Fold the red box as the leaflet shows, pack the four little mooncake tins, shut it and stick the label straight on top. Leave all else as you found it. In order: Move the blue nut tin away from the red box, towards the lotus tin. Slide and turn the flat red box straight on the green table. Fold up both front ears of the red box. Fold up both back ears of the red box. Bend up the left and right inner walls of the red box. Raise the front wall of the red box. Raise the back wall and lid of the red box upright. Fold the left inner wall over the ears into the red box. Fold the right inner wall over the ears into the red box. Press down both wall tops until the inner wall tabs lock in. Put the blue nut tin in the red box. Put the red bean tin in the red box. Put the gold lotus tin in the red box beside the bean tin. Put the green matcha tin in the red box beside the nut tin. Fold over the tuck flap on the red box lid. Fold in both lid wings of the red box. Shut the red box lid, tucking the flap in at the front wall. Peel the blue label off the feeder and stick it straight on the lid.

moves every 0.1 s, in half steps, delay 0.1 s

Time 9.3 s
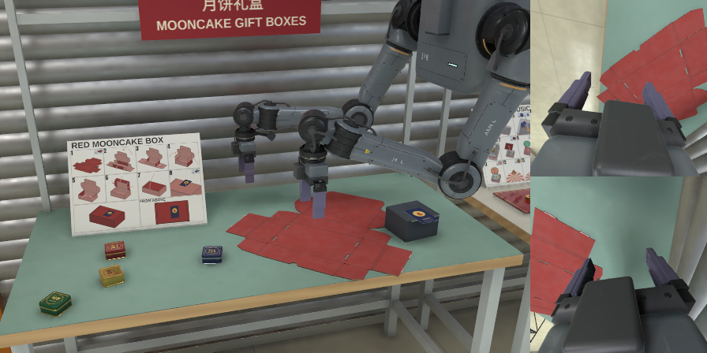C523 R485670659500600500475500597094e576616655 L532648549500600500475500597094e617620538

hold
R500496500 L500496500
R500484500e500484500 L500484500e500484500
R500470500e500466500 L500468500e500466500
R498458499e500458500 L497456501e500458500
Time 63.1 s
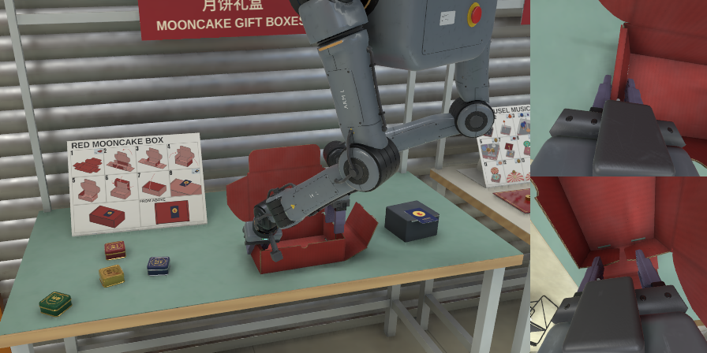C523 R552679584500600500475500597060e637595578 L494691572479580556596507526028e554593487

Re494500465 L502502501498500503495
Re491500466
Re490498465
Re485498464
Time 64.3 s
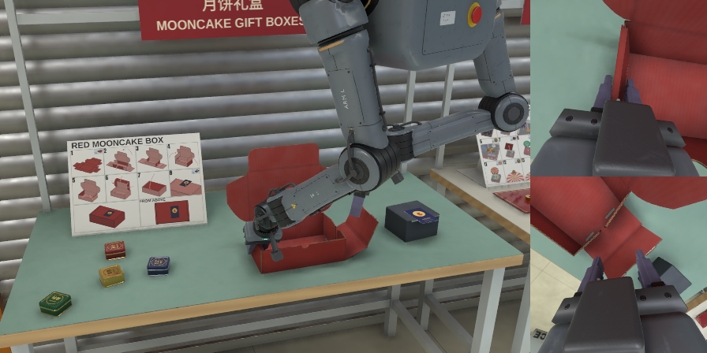C523 R570665588488596525538481591060e656590571 L495691572479581555596507526026e554593487

R577506543519584544500e567460470 L501514498
R570516543512580551500 L501512498498500503500
R543540533508560550500
R507576514505528539500e503498492
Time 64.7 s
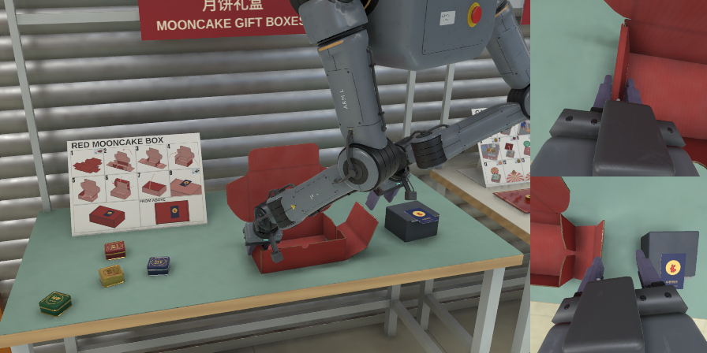C523 R587666597482586548589493545060e671581565 L495691572479580556596507526026e554593487

R465564499501504527500e478514493
R429510484498494521500e473516494
R413474479497490515500
R416470478495490511500
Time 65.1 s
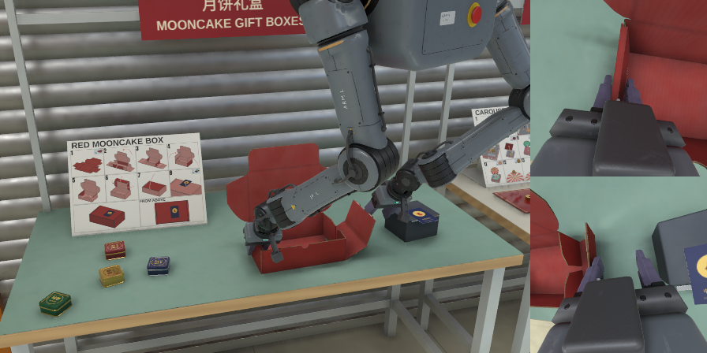C523 R581676597467579551592514536060e668582563 L495691572479580555596507526026e554593487

R424480481496492509500
R424490481497494508500
R430504483498494506500
R441516485498496506500
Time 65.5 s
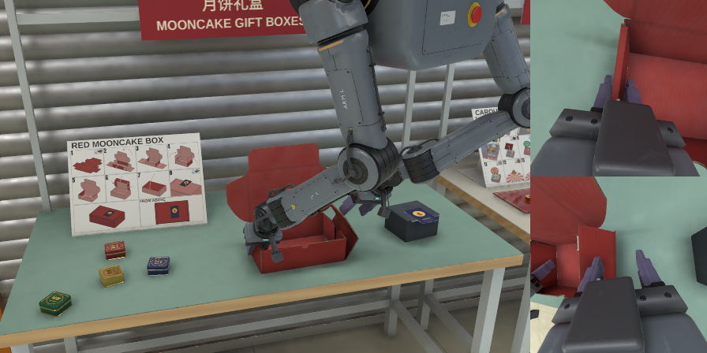C523 R563672593459578547588522541060e661586561 L495691572479580555596507526026e554593487

R456524490
R469528492
R473524494
R465514491501502498500
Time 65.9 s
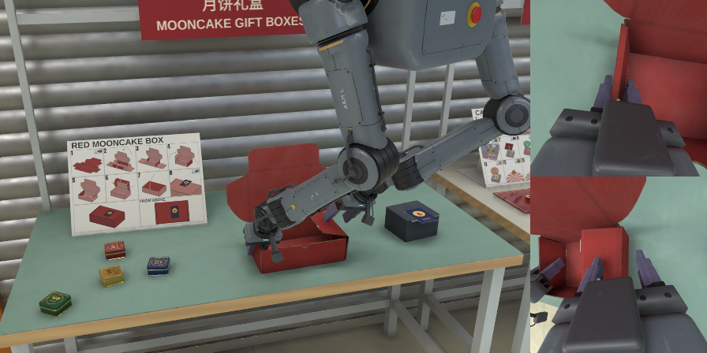C523 R552676590455577546587525543060e652590560 L495691572479580555596508526026e554593487

R467514488504506491500
R482526488504514479500e423514476
R498532492506520473500
R504530493507522471500
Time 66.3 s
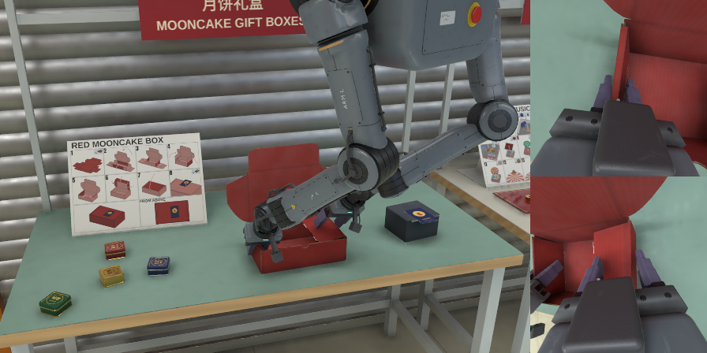C523 R546680588464579550591518538060e639593556 L495691572479580555596508526026e554593487

R507524493507516476500
R505510496503508488500
hold
R506502502
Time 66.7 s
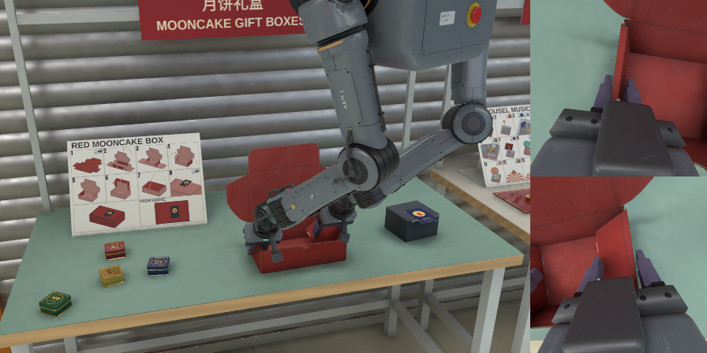C523 R546685587482581556596502528060e624593551 L494691572479580555596507526026e554593487

hold
Le489502495
Le469504477
Le454506465
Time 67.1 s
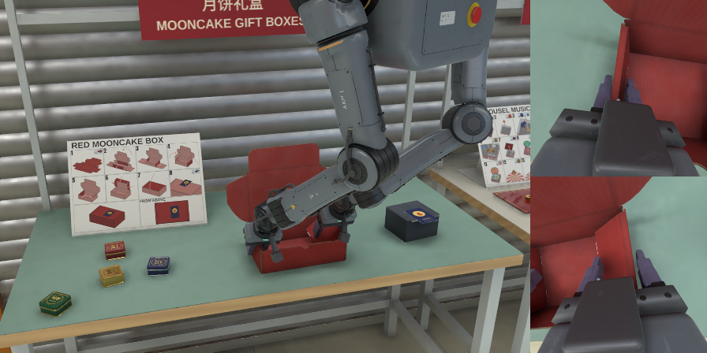C523 R547685587482581556596502528060e624593551 L494691572479580555596507526026e553593486

Le448506463
L500510500e445506467
Le444504473
Le442500476
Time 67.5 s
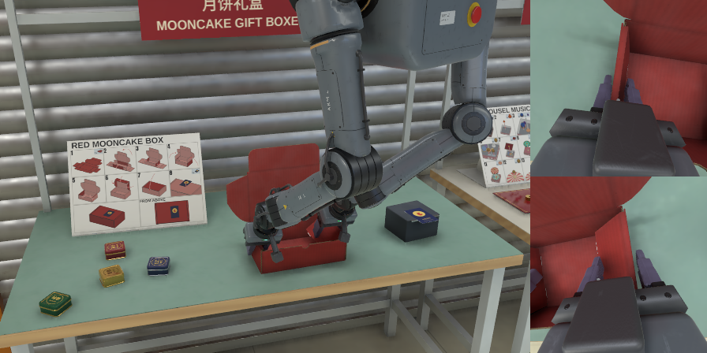C523 R547685587482581556596502528060e624593551 L494691572478580555596508527026e543594478

R507506504501500496464 L501508498e455498485
R518518512501498491500 L501504498499498502500e481500492
R524526514503498488500 L503500499499496502500e499500497
R522526510504500486500 L503496499
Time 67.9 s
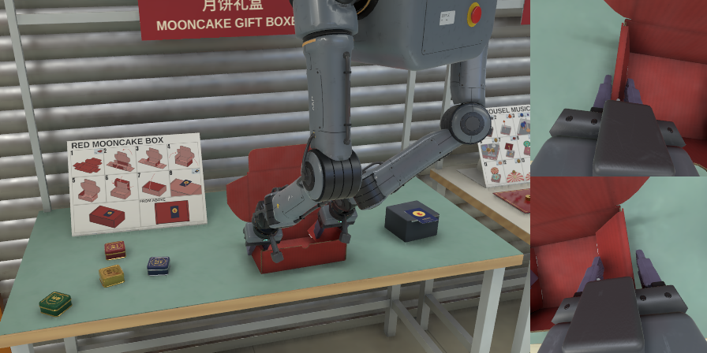C523 R548687588484581556596499528060e624593552 L494691572478581555596507527026e534594474

R514518504505500489500 L496496499
R514508504502500494500 L487498498
R520506506 L481498497
R524506507 L477498495
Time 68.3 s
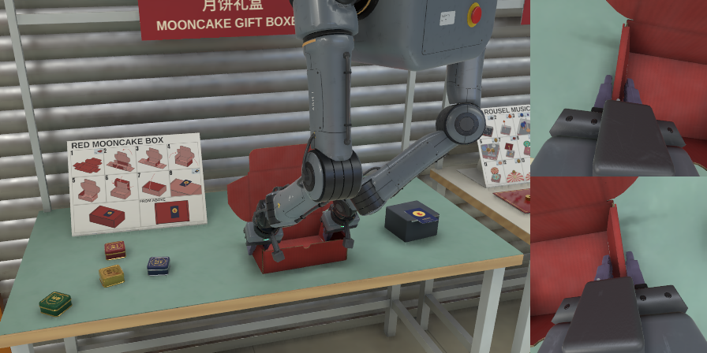C523 R551690589488581558595493529027e621593552 L495691572478581555596507528024e534594473

R526506508 L474498492
R526506508 L474498492
R523506508
hold
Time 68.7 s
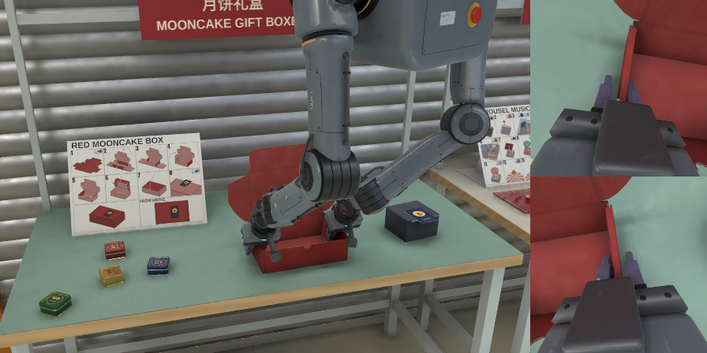C523 R553690589488581558595493529026e624593552 L493691571478581555596507528025e533594473

R517506511 L487498498
R520506518501500496500 L493498503499496504500
R526504529502496497500 L502498511499494504500
R536504543502494497500 L514500519499492502500
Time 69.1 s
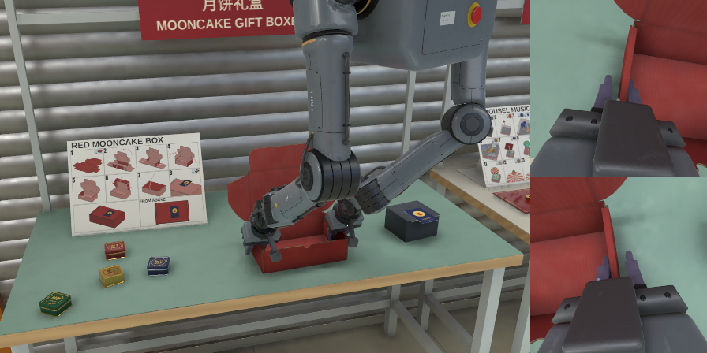C523 R554690590488581558595493529026e625593553 L493691572477581555595508529025e534594474

R541504554501492496500 L521500523499490502500
R544506560501490496500 L526498526499488502500
R546504564502488497500 L531498530501488503500
R548504565502488497500 L533500529501488503500
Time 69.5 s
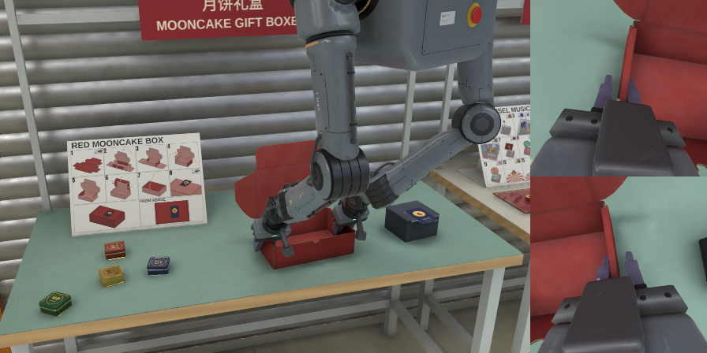C523 R559690600485581557593493536026e634594559 L500691577473581553593508535025e539594478

R546504564502490497500e553496547 L532500528499488502500
R541504558502490497500 L527498525499488502500
R535504549502492497500 L518498517499490502500
R527504535501496498500 L509500508499494502500
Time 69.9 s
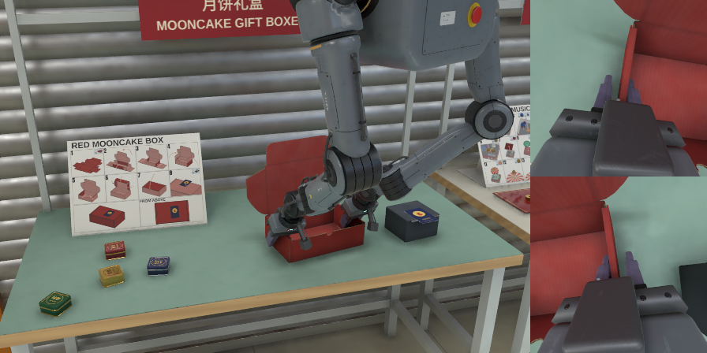C523 R567690612480581555590492544026e645593568 L509691584469581550590508543025e546595486

R520508520501498498500 L499504502499496502500
R516512513 L494510498
R513516509 L491512496
R512518508 L492516495
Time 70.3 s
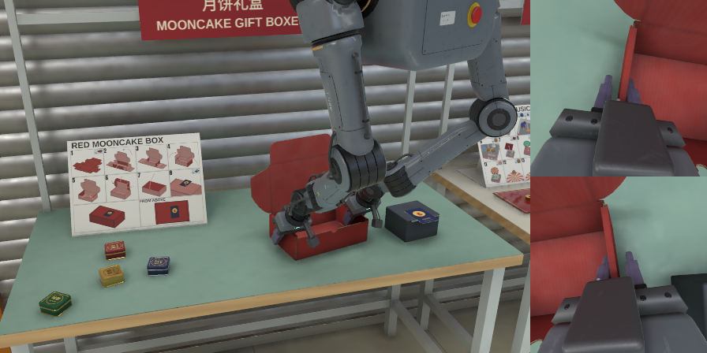C523 R569691616478581555589493546026e647593570 L512691586468581549589508545025e549594489

R510520507 L493520496
R508520505 L495522497
R508522505 L494522498
R507524507 L494524498
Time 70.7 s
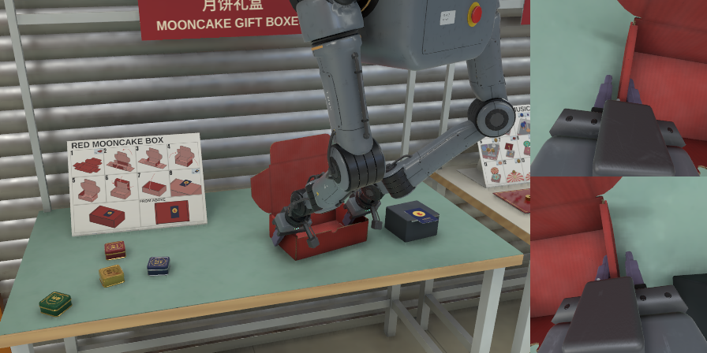C523 R569692616479582554589493546026e646593570 L512692586469582548589507545025e548594490

R507524507 L494524498
hold
hold
hold
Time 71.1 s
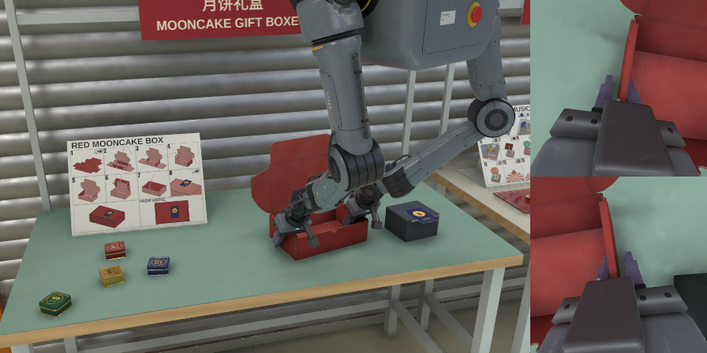C523 R569693615479583552588493546025e646593570 L512693586469583547589508545024e548595490

hold
R500500500500500500500 L500500500500500500500
hold
L499502502
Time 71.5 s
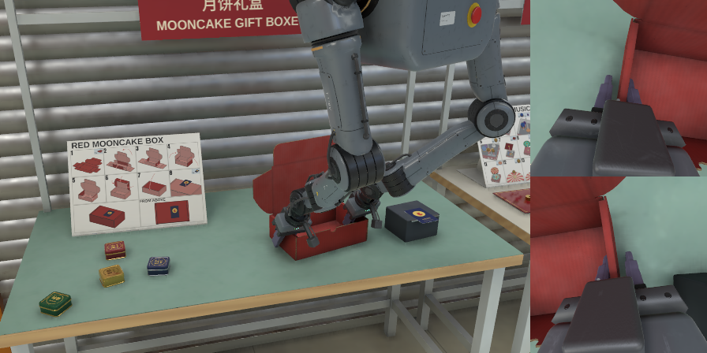C523 R569693615480585550588493547025e647593570 L513693586470584546589507545024e548595490

hold
hold
R497496505511500502516 L504496505507498504540
R494484506517500504500 L508486510510498507540
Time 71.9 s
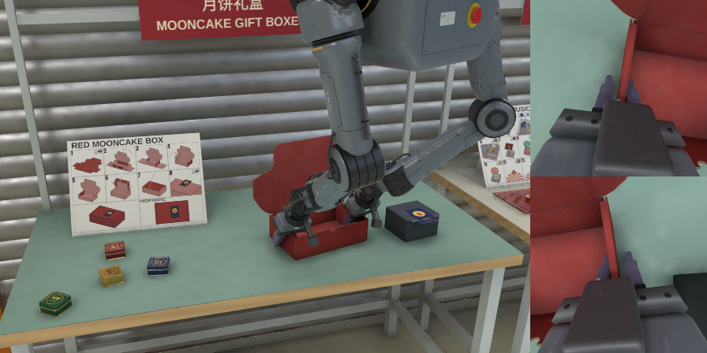C523 R569693615480584551588493546025e647593570 L513693586470583546589508545024e548595490

R496464502510500507500 L507466507509498501540
R498442499500500512500 L501442503505500492540
R502416501495500511500 L492422495495500485540
R501396498493496507500e563474510 L480412487487500484530
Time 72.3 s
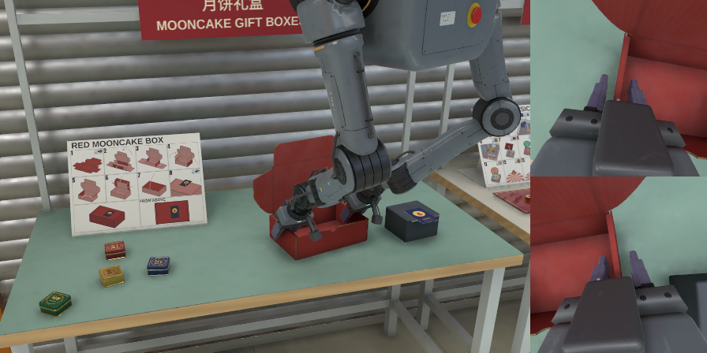C523 R568685616476580555589495546041e651592570 L513685587470581550589505546046e551594486

R502388497488488504500e572468526 L451432465486504488500
R508388496482480502500e577460536 L423464439488506492500
R508394491478476500500e575454542 L410482429490506493500
R507398493478474500500e570450551 L412486430491506496500
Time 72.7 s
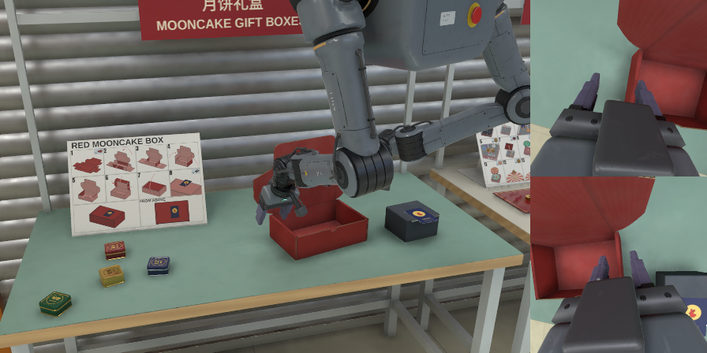C523 R569661615469584545585503553041e667585574 L503670579478588543590501544073e549593477

R508420496481478500500e554458542 L430490447494504498500
R508444496487484498500 L453494462497502498500
R505458496491488499500e517486504 L462494470497502498500
R501462496491490499500e507494497 L464494471496502499500
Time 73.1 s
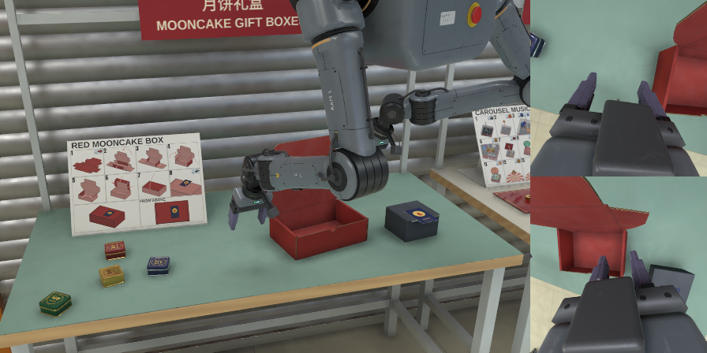C523 R571643614463589528575511565041e678576582 L488668567482590539591500541076e545592473

R502460497490490501500e495504489 L464494474497502501500
R507466497491490499500e488512492 L457494467497502498500
R507484497e488510500 L433490446494504498500
L409486431492506497500
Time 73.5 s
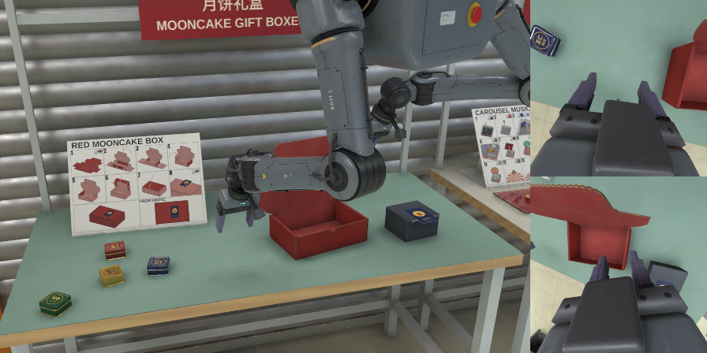C523 R572634613462590519570515570041e678576581 L479666560484591537592501539076e544593474

L402486424491506496500
L402484424491506496500
L405484423491506496500
L403484422491506496500
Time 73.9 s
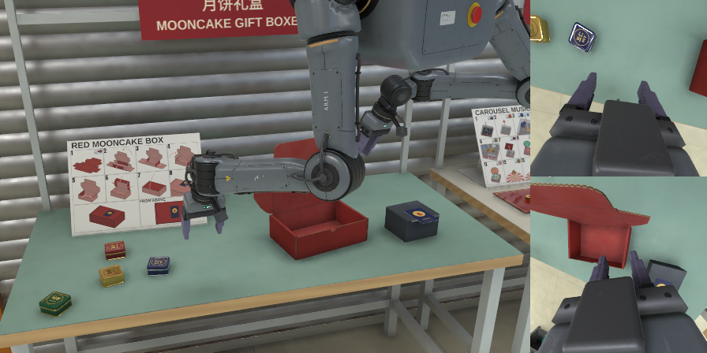C523 R572634613462591519570515570041e677577581 L459663544487594532594501535076e534595479

L402484424491508496500
L402484424491508496500
L402484424491506496500
L415486432492504497500e412476495
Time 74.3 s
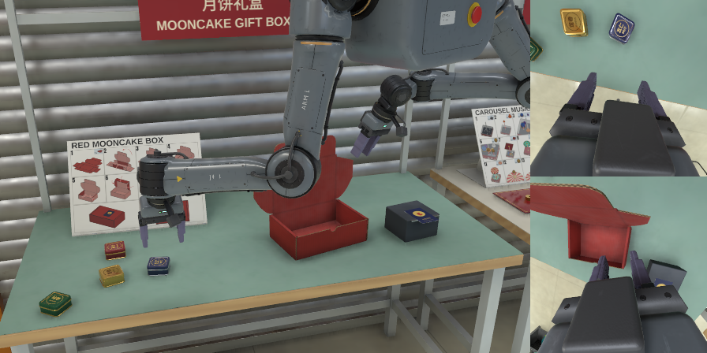C523 R572634613462591518570515570041e677577581 L437659527491596526595501530076e514594481

L453490462
L491498492498502499500
hold
hold
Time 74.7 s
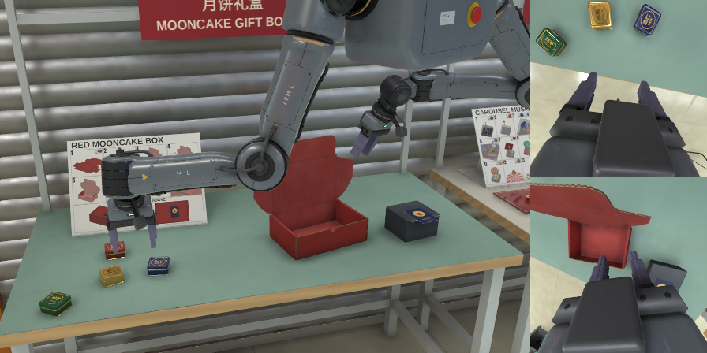C523 R572634613462591518570515570041e677577581 L425657518493597523596500528076e502591480

hold
hold
L502502501
R498500499
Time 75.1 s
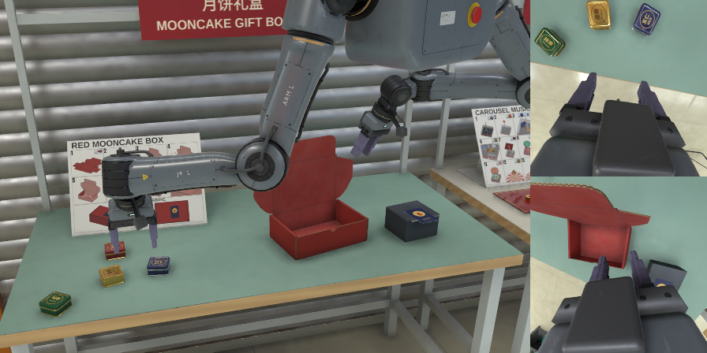C523 R572634613462591518570515570041e677577581 L425657518493597523596500528076e502591480

hold
hold
hold
B500500493
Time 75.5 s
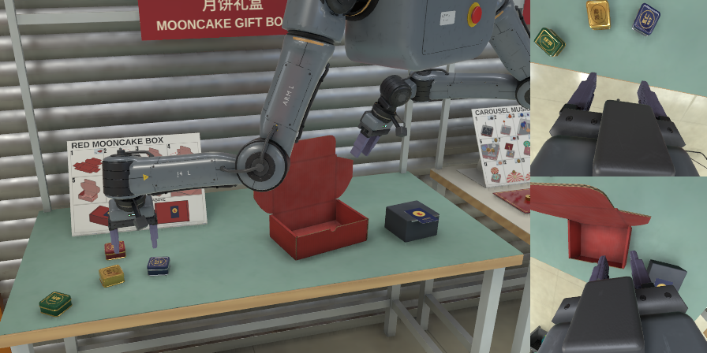C523 R572634613462591518570515570041e677577581 L426657518493597523596500528076e502591480

B500499478
L501500503 B499499460
B499499447
B499498443
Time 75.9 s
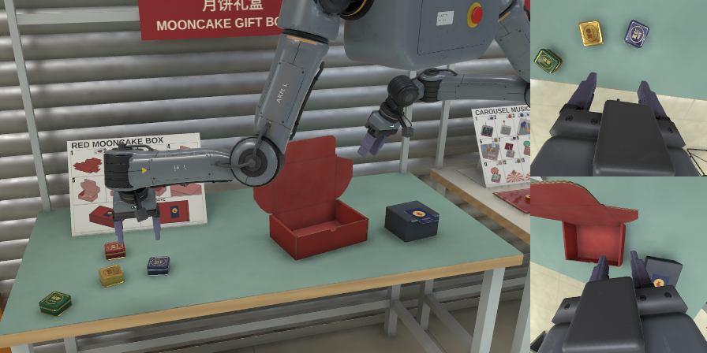C523 R579634614464591522576515564041e681577575 L426657532495597523598500519076e500591486

R500500500 B499498447
B499499458
B500500475
hold
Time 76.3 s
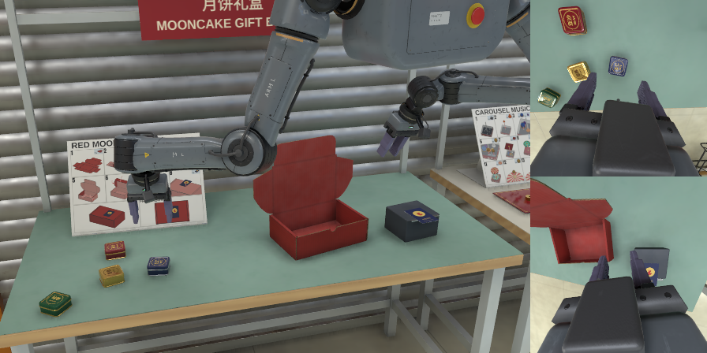C523 R593634613467591527584515552041e688577559 L429657555499597523600500505076e495591500

hold
hold
hold
hold
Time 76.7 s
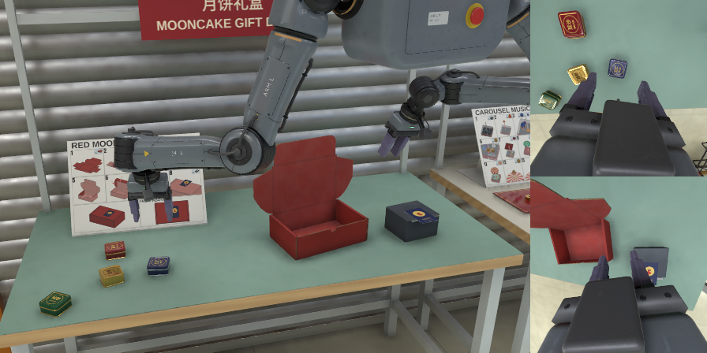C523 R593634613468591527584515552041e688577557 L429657556499597524600500504076e494591501

hold
R500506500e500506500 L500506500e500506500
R500520500e500520500 L500520500e500520500
R500534500e500534500 L500534500e500534500
R500546500e502538501 L500546500e501540498
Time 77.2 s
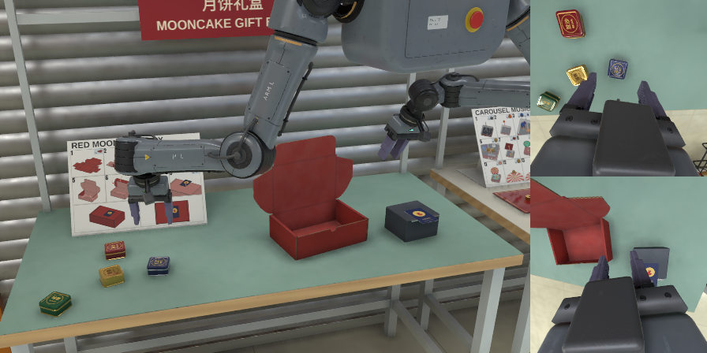C523 R593637613468591527584515552041e688579557 L429661556499597524600500504076e494593501

R500552500e504538501 L500552500e501540496
R501546498e503538499 L500546500e499540497
R501542498e503540499 L500540500e500540500
R500538500e500540500 L500538500e502542501
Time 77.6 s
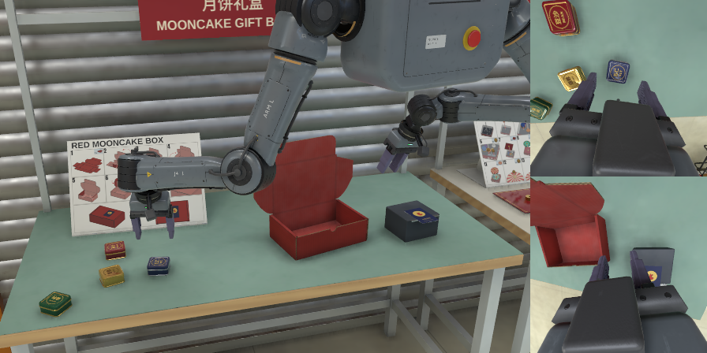C523 R593648613468591527584515551041e688587558 L429671556499597524600500504076e494601500

R500540500e500540500 L500540500e502540501
R500538500e500540500 L500538500e500540500
R500538500e500542500 L500538500e500540500
R499538502e500542500 L500538500e500540500
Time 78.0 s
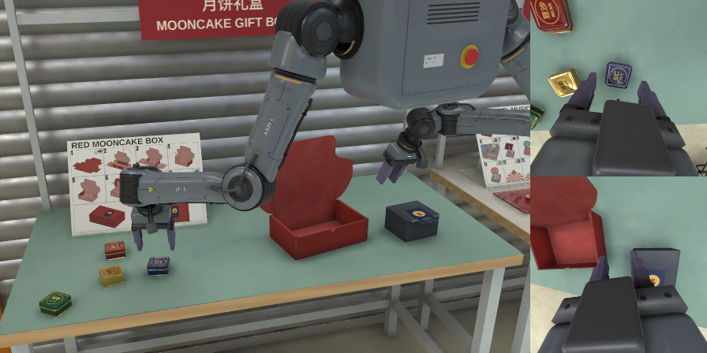C523 R593656613468591527584515552041e689596558 L429680556499597524600500504076e494611500

R499534502e497542501 L500534500e499540502
R500522500e497538498 L500522500e499534504
hold
hold
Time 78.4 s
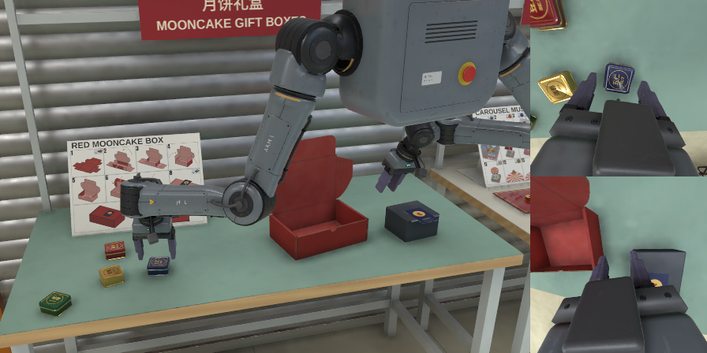C523 R593663613467591527584515552041e688605557 L429686556499597524600500504076e494619501

hold
hold
L500502500
L502508501500502500508
L503526502498504499500
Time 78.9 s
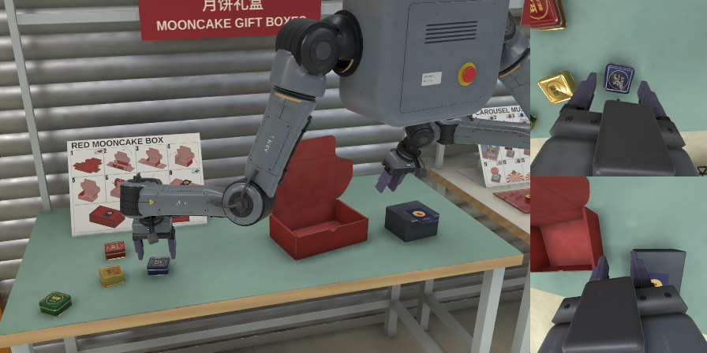C523 R593662613468591527584515552041e688605557 L429686556499597524600500504076e494619501

L504540501498506499500
L502540501
L500530500499502502500
L498514499
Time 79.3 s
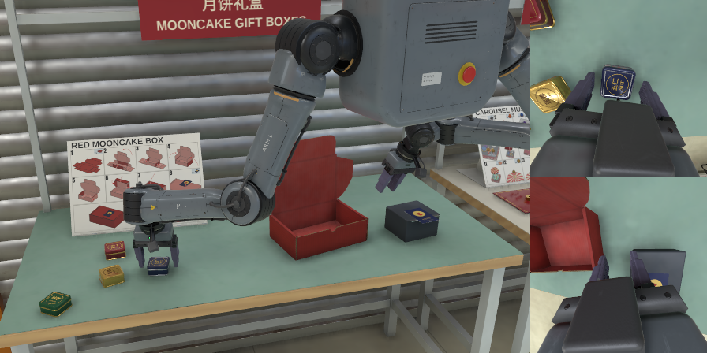C523 R593662613468591527584515552041e688605557 L429693556500597523600500501084e494619500

hold
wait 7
L500500500500500500460
L500500500500500500460
L500500500500500500460
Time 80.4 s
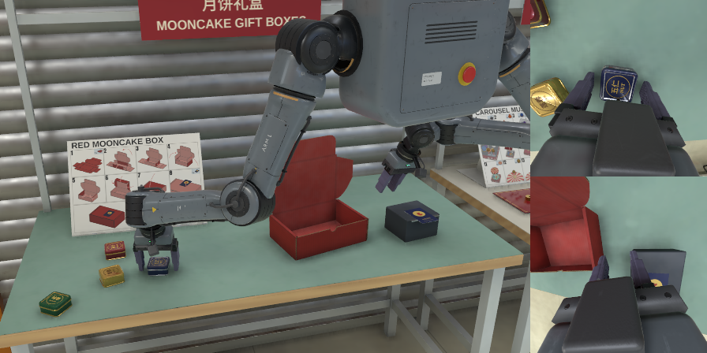C523 R593662613468591527584515552041e688605557 L429695556499597522600500501084e494619499

hold
L500500500500500500460
L500500500500500500460
L500500500500500500490
